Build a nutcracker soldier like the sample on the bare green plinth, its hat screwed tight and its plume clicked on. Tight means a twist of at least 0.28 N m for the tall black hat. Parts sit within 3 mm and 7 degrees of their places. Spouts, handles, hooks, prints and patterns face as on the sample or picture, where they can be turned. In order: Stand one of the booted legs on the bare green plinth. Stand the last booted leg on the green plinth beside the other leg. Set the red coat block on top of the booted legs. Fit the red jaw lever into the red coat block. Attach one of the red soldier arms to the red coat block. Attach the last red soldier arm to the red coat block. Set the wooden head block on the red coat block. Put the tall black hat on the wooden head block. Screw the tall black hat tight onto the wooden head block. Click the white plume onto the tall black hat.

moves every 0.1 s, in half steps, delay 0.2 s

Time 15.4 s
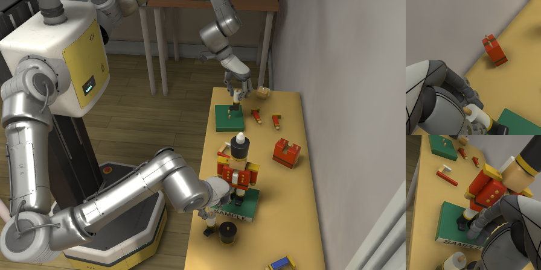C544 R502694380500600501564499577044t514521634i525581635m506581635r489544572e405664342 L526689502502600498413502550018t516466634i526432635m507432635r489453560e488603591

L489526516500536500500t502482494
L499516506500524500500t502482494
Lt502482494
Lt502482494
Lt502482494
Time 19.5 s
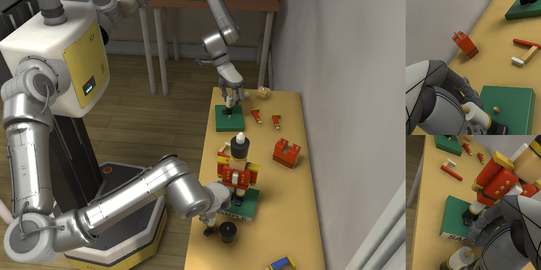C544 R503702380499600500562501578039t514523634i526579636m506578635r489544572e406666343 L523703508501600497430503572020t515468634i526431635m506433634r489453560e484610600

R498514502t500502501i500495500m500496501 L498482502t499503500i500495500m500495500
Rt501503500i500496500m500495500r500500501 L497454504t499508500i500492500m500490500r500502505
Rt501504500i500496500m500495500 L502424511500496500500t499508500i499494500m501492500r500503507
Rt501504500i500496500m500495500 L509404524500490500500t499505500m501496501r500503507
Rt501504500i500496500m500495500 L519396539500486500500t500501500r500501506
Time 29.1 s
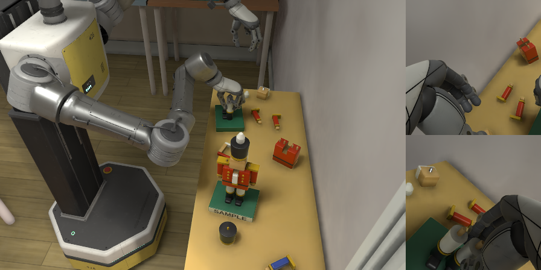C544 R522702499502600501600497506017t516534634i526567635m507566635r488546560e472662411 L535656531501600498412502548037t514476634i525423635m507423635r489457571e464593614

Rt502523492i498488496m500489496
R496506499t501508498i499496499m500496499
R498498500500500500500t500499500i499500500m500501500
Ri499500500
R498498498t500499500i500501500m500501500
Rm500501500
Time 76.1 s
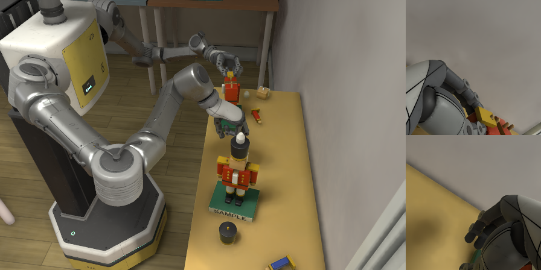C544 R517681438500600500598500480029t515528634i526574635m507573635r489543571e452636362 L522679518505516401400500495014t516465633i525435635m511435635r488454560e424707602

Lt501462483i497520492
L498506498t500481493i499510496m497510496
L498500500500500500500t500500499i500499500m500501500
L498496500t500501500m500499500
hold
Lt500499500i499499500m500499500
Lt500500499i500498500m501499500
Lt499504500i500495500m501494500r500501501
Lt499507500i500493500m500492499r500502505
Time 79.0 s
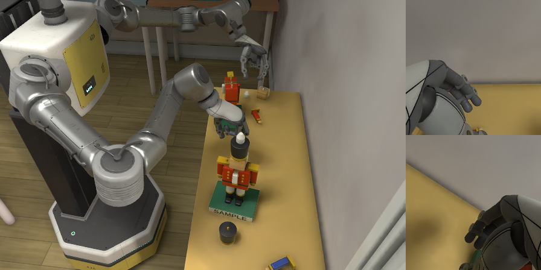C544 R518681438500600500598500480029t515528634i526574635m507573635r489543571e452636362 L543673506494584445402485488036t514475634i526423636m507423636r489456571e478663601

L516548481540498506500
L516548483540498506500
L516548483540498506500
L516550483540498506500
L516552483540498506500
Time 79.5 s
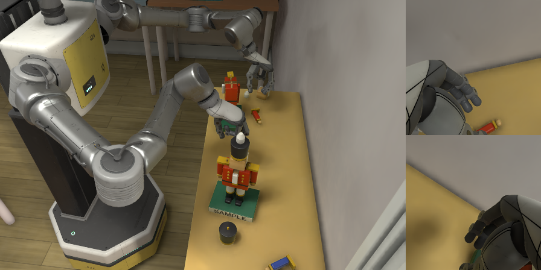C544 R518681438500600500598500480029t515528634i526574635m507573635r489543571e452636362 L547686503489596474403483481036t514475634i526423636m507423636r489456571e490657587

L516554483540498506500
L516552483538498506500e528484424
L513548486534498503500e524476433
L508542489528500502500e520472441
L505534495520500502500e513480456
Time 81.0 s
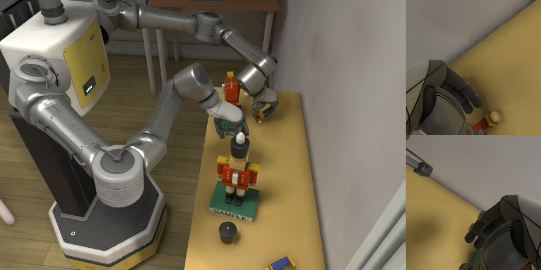C544 R518681437500600501598500480029t515528634i526574635m507573635r489543571e452636362 L552714501480595525405488470030t515473634i526426636m507426636r489456571e501650560

L495516505t500498500i500504500m500505500
L495506503t501495500i500506500m500505500
Lt501495500i500505500m500505500
L498502502t501496500i500505500m500505500
Lt500499500i500501500m500501500
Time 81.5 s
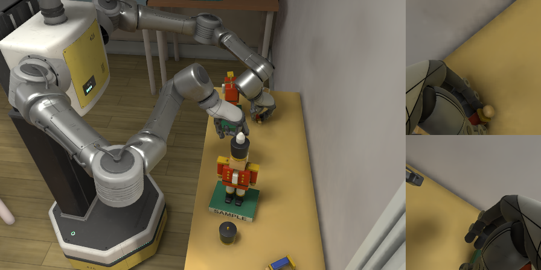C544 R518681437500600501598500480029t515528634i526574635m507573635r489543571e452636362 L551719502481595525405489470017t516467634i525434635m507433635r489456571e500653561

Lt501492498i500503499m500503499r500500499
Lt502485495i499505498m499505497r500500497
Lt502481493i499507497m499507496
Lt502483494i499508497r500500497
L496496501t501483495m500508497r500500497
L496490501t501484495i499509497r500500497
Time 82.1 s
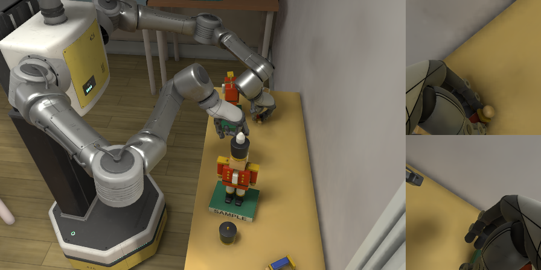C544 R518681437500600501598500480029t515528634i526574635m507573635r489543571e452636362 L552719502481595525405489470013t516465634i525435635m506435635r489456569e500653561

L498478500t501486496i498508498m500507497r500500497
L498468500t501489497i498506499m500506498r500499497
L498476500t501489497r500499497
Lt501488497i499507498r500499497
Lt501488497
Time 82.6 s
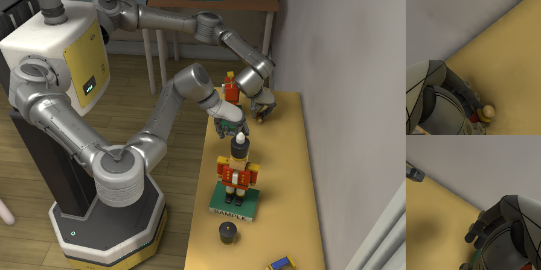C544 R518681437500600501598500480029t515528634i526574635m507573635r489543571e452636362 L551716502481595525405489469013t516465634i525435636m507435635r489456564e500651561

Lt501488497r500499498
R498498502500498500500t500498500i500501500m500502500 L498492502500500502500t501488497m499506497
R498496510503492495500t499496500i500504500m500505500 L498474502495496503500t501488497r500498499
R498494518506484489500i500504500m500504500 L500454502491490506500t501488496
R499492526509476484500 L500440502483482511500t501488497
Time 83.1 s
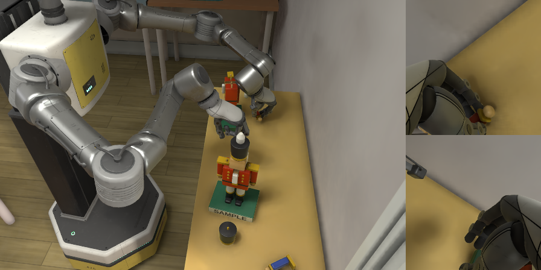C544 R518681438500600501598500481030t515528634i526574635m507574635r489543571e452636362 L551714502480595524406488470014t516465634i525435636m507435636r489454561e500650561

R500490531512472482500t500499500 L500434502479478514500t500488497e503484505
R501490535512470480500 L498436498478476516500t500488497e502490500
R501490535511470478500 L497440493478476518500t500488497e505480495
R499490535511470476500 L493448484480476520500t500488497e506470489
R499492535509470475500 L488454477479476522500t500488497e508470483
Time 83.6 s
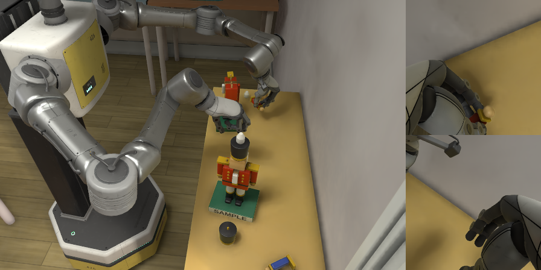C544 R519679445512599510599487501038t514524634i526578635m507578635r489543571e448640359 L551700502468595506413474458014t516465634i525436636m507435635r489453560e501646564

R499492535509470475500 L484462468481478523500t500488497e510474473
R501492535507470475500 L483468462481478523500t500488496e508478473
R501492533508470473500 L482472456483478523500t500488496e507484467
R501492535506472473500 L479476451483478525500t500487496e508486461
R501492535504472472500 L477480451483480525500t500488497e505494464
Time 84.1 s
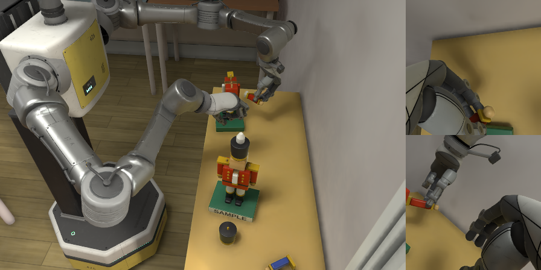C544 R520676455529593523590465526038t514524634i526578635m507578635r489543571e444648356 L548688493452585481431449448014t516465635i525436636m507435635r489453560e502638560

R503490535504474472500 L479480455485482523500t500487496e503502466
R501492537504474470500 L481484461487486522500t500486495i499508497m500507497e503506464
R501494537502474470500 L484486468490488518500t500488497i499507498m500506498e502500472
R503494537500476469500 L488488477491492513500t500488497e502496480
R503494535500478471500 L493490486494494507500t500488497i499506498e500496488
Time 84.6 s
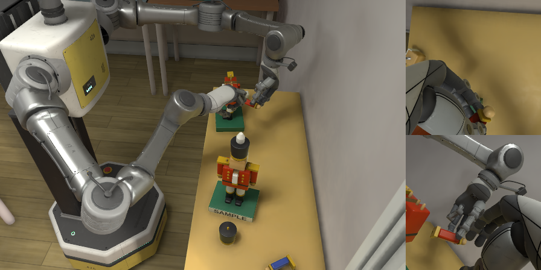C544 R521674463543584533572446544038t514524634i526578635m507578635r489543571e441658358 L543683481441571462452431446014t516465634i525436636m507435635r489453560e504637553

R504498531501480476500 Lt500488496e502494490
R505500527500484480500 L498496500500500502500t500488496
R506504520499490485500 Lt500488496
R507506516500496492500 Lt500488497
R504504509501498496500 Lt500488497
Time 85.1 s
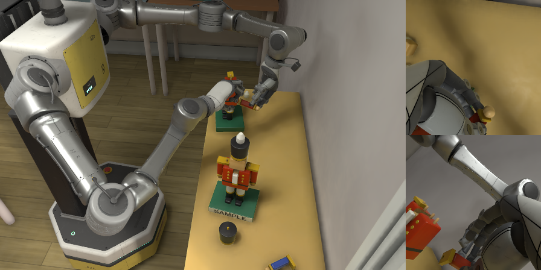C544 R523673473556571544544430557038t514524634i526578635m507578635r489543571e441668362 L541681477437564455461424447014t516465634i526436636m507435636r489453560e504635550

Lt500488497
Lt500488497
Lt500488497
Lt500488497
Lt500488496
R498498502 L497498504t500488496
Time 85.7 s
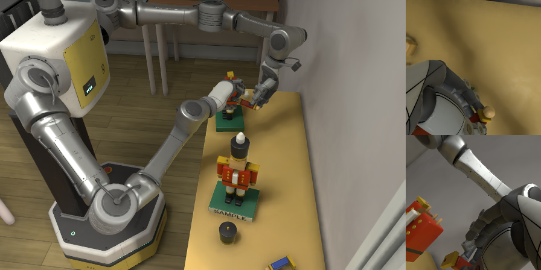C544 R525674475557569545540429558038t514524634i526578635m507578635r489543571e441671364 L541681477437563455461424447014t516465634i526436636m507435636r489453560e504635550

R497498504 Lt500488496
Lt500488497
Lt500488497
Lt500488497
Lt500488497
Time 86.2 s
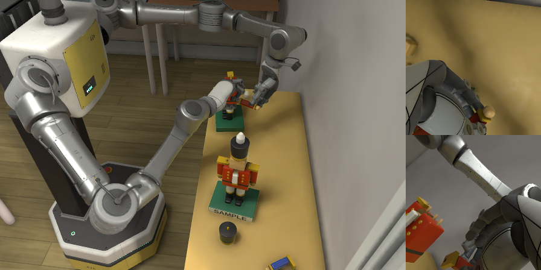C544 R525674476557569545540429558038t514524634i526578635m507578635r489543571e442671364 L541681477437563455461424447014t516465634i526436636m507435636r489453560e504635551

R505504505t501504500i500496500m500496500 Lt500488496
R516518513498500502500i500498500m500498500 Lt500488496m499506497
R523526519t501511498i499495499m500495499r500501498 Lt500488496
R522526521498502500500t500501500i500498500m500498500r500501500 Lt500488497
R517520516498502500500t500504499i500497500m500497499r500500499 Lt500488497
R510514510t499497501i500501501m500500501r500500501 Lt500488497
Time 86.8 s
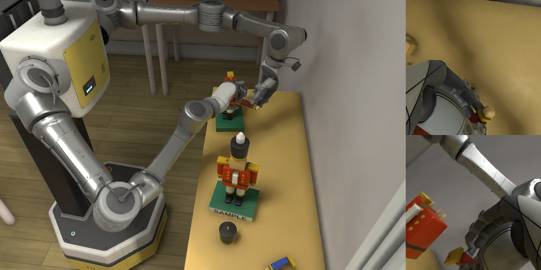C544 R528677478557570544540430559029t515529634i526575635m507575635r489543571e444672367 L541681477437563455461424447014t516465634i526436636m507435635r489453560e504635551

R505508507t500502500i500497500m500497500 Lt500488497
Rt500502501i500495500m500496501r500500501 Lt500488497
Rt501504500i500494500m500495500 Lt500488497
Rt501504500i500495500m500495500 Lt500488497
Rt501504500i500499500m500494500 Lt500488497
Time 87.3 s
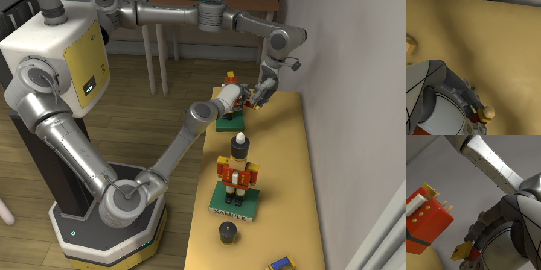C544 R531681480557570543541430559023t515532634i526570635m507570635r489544571e445675371 L541681477437563455461424447014t516465634i526436636m507435635r489453560e504635551

R498498500t500499500m500494500 Lt500488497
Rt501508498i499495499m500497498r500500499 Lt500488496
Rt502517494i499490497m499493495r500500497 Lt500488497
Rt503525491i498488496m499491494 Lt500488497
Rt502523492r500500497 Lt500488497
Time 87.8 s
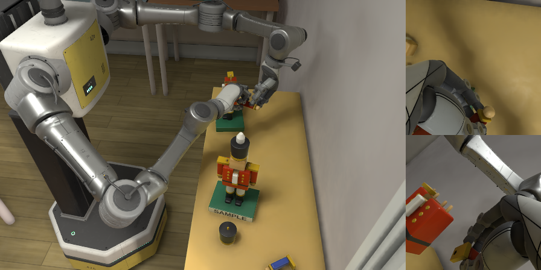C544 R531681480557570543541430559018t516532635i525567636m507566636r489544571e445675371 L541681477437563455461424447014t516465635i526436636m507435635r489453560e504635551

Rt502522492i498488496m500490496r500500497 Lt500488496
Rt502522492r500500497 Lt500494498i499503499m500503499
Rt502522492r500500497 L498498502t500501500i500501500m500501500
Rt502522492r500501497 L500496502i500499500m500499500
Rt502522493r500501497
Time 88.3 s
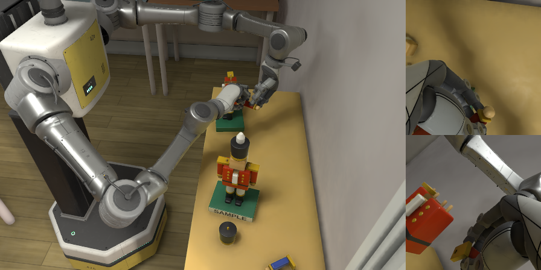C544 R531681480557570543541430559015t516535634i525566635m507566635r489544566e445675371 L541681477437563455461424447014t516466634i526436636m507435635r489453560e504635551

Rt502522493r500501497 Lt500500499i500498500m500499500
Rt502522492 Lt500501500m500498500
Rt502522492r500501498 L504490509t499505500i500495500m500495500
Rt502522492 L520478522500498498500t499506500i500493500m500493500r500502505
R498496500505500503500t502522492r500501499 L532478545508498491500t499504500m500495500
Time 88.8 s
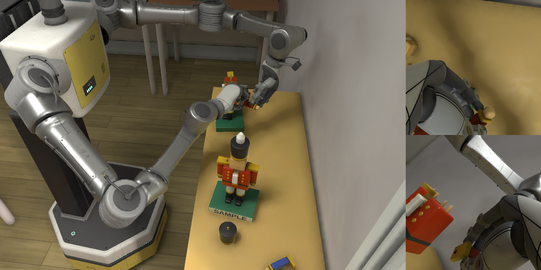C544 R531681480557570543541430559015t516535634i526566635m507566635r489545561e445675371 L541680477437563455461424447019t515468634i526433636m507433635r489453560e504635550

R496494501513502509500t502522492 L533494570518496483500t500501500r500501506
R494492501520502514500t502522492 L528512585523494478500m500499500r500501506
R494490501525504519500t502522492 L520524590526494475500t500503500i500496500m500496500
R494488501530504524500t502522492 L515530587526494475500t499507500i500492500m500493500r500501504
R494488501530504524500t502522492 L513534584526492473500t498510500i500490500m500490500r500501502
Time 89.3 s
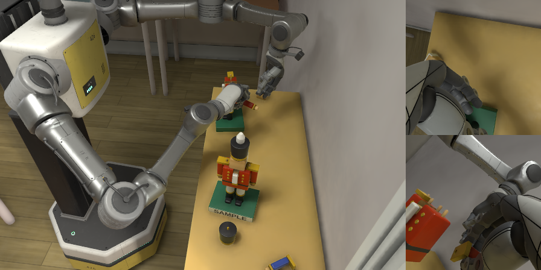C544 R530680480552569550547428551015t516535634i526566635m507566635r489546560e444678371 L550680493447576462455437437030t515473635i526427636m507426635r489455569e504630557

R494488501530506524500t502522492 L514534582526492473500t498511500i500489500m500489500
R494490501530506524500t502522492 L514534582524492472500i500492500m500491500
R494490501529504526500t502522492e492518511 L512534582524492472500e487508544
R494490501529502526500t502522492 L512536582524492472500
R492490500527504526500t502522492 L512536580524490474500
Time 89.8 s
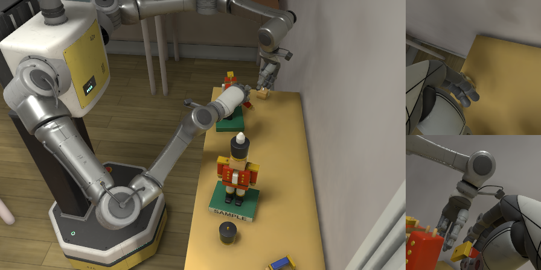C544 R529678481540565565564429531015t516535634i526566635m507566635r489546560e440685374 L555689514468592477448462424056t513485635i526413636m507413636r489457571e500628573

R492490500527504528500t502522492 L513536578522490474500
R494490501527502528500t502522492 L510534569519492475500
R494490501527502528500t502522492 L507530557517494479500
R494492501525502529500t502522492 L504526540511496484500
R492490500525500529500t502522492 L501522523508498491500
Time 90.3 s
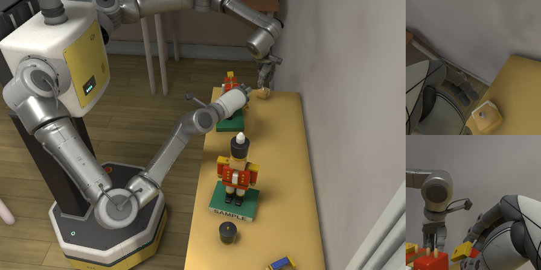C544 R527675482525553581582444511015t516535634i526566635m507566635r489546560e438689376 L560700537494600495449493414059t512486635i526411636m507411636r489457571e496629583

R492490500525500529500t502522492 L500516510
R494492501525500529500t502522492
R494492501524500531500t502522492
R492490500524498531500t502522492
R491492502524498531500t502522492e503492495
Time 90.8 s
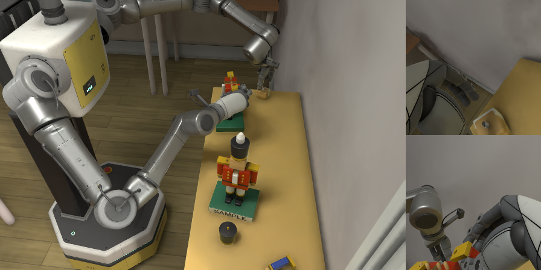C544 R525672483513538592595468500015t516535634i526566635m507566635r489546560e437691377 L561705542500600500450500414059t512486635i526411636m507411636r489457571e495631585

R493494505523498529500t502522492e505492495
R494498507519496526500t502522492
R494502511516496524500t502522492
R493506513511498517500t502522492
R494510517506498509500t502522492
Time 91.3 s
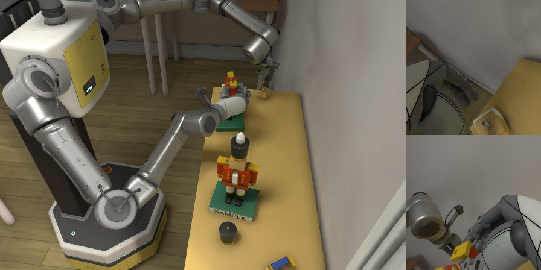C544 R523671485502521598600495499015t516535634i526566635m507566635r489546560e437690376 L561705542500600500450500414059t512486635i526411636m507411636r489457571e495631585

R497510516t502522492
Rt502522492
Rt502522492
Rt502522492
Rt502522492
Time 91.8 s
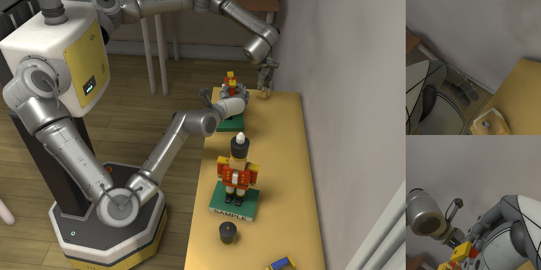C544 R523673488500517599600501500015t516535634i526566635m507566635r489546560e437692379 L561705542500600500450500414059t512486635i526411636m507411636r489457571e495631585

Rt502522492
Rt502522492
R496498497t502522492 L498498498
Rt502522492
Rt502522492
Rt502522492
Rt502522492
R498500500502500500500t502526490i498486495m499488495
R499508506504502501500t503531487i497483494m499486494
R498518512504502501500t503532486m499485493
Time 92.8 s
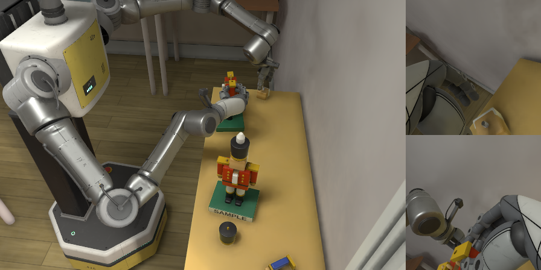C544 R523673488500517599600501500015t516535634i526566635m507566635r489546560e437692379 L561705542500600500450500414059t512486635i526411636m507411636r489457571e495631585

R496522509t503532486i497483493
R497518504t503532486
R498510500t503531487m498485493
R498506500t503531487
Rt503531487 L498498500
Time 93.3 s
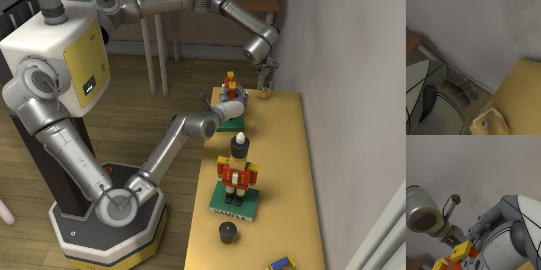C544 R523677490501514599600502499014t516536634i526566635m508566635r489546560e435696382 L561705542500600500450500414059t512486635i526411636m507411636r489457571e495631585

Rt503531487
R498506500t504535483i497480492m499483491
R498512502t504539481i497478491m499481490
R498518502t504539480i496478491
R497522504t504539480
R499524504t504539480m498480490
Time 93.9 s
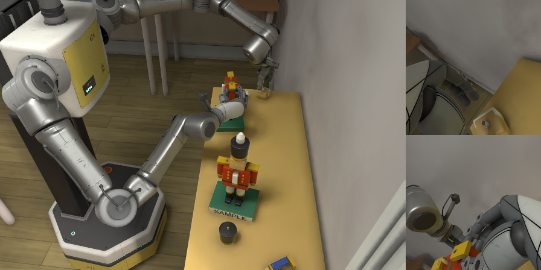C544 R523677490501514599600501499014t516536634i528566635m507566635r489546560e435696382 L561705542500600500450500414059t512486635i526411636m507411636r489457571e495631585

R499520504t504538481
Rt504538481i497477490
Rt504538481
Rt504538481
Rt503530487i497483493m499485493 L500502500t501497500i500501500m500502500
R498504502500500500500t501511497i499494498m500495498 L500520500500498498500i500500499m500501500
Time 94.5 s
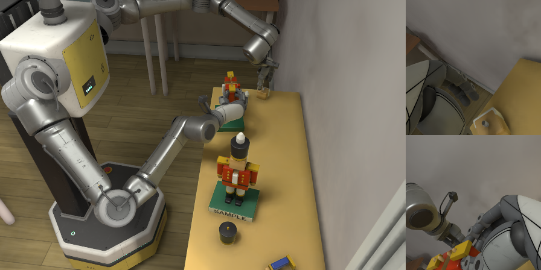C544 R523679490501514599600501499014t516536634i526567635m507566635r489546560e434697382 L561705542500600500450500414059t512486635i526411636m507411636r489457571e495631585

R498500498t500499500i499500500m499500500 L500540500500496498500t501492499i500503499m500503499r500500499
R500498498i499500500m500501500 L500548502t500499500i500501500m500502500r499500500
R498498500500500500500i500501500 L498542500t500499500i500504501m500505500r500500501
Rt500500499i500501500m500501500 L496530499t500497500i500505500m500505500r500500501
R496492499t500498500i500503500m500503500 L496516499i500505500m500505500
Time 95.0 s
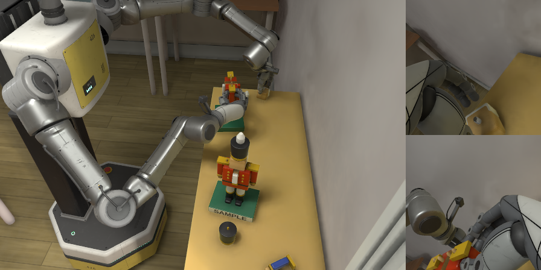C544 R523679490501514599600501499018t516534634i526568636m506567635r489546560e434697382 L561711542500600500451500413052t513481634i526413635m507413635r489457571e496635584

R498468498t499493500i500507500m500507500r500499503 L498506500t501496500i500506500m500505500
R498438498498500500500r500498506 Lt501496500i500505500m500505500
R497408495492500500500i500503500m500503500r500497507 Li500505500m500505500
R496388491485500501500r500499506 Li500502500m500501500r500500499
R497378485481500502500t499496501i500503500m500503500r500500505 Lt501489498i499505499m500504499r500500497
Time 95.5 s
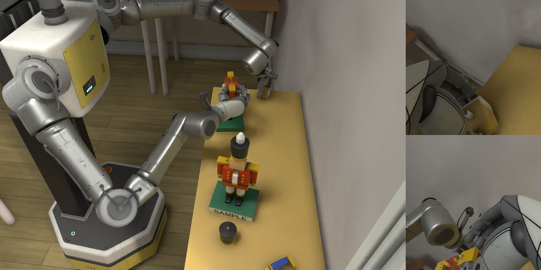C544 R523673490501514599600501499030t515528634i526575636m507574636r489545563e436695382 L561717542500600500451500413041t514478634i526421636m507421635r489457572e496638583

R496382479477500503500t499493501i500506500m500507500e561374453 Lt502481496i499508498m500507497
R495394456475500503500t499491500i500509500m500510500r500500502e541358437 Lt502479495i499509498m500509497r500500497
R492408431473500503500t498490500i500510500m500511500 Lt502479495i499511498m499510497r500500497
R490428410471502502500t498489500i500511500m500511500 L496492499t502479495r500500497
R490446398471502502500 L496486499t502480495r500500497
